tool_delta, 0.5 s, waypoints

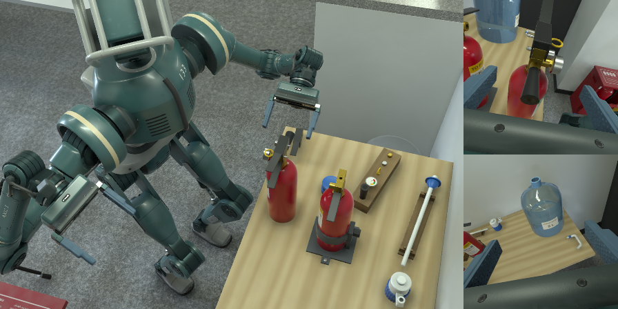R -312 834 451, 76 44 -47, -53 2 -84, 110. L 58 1018 844, -35 36 -86, -93 -4 36, 110. Base. Camera 1321, -7 80 60, 100 9 0

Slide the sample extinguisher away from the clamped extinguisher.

R500500500 L352489543503509502500 B500500500
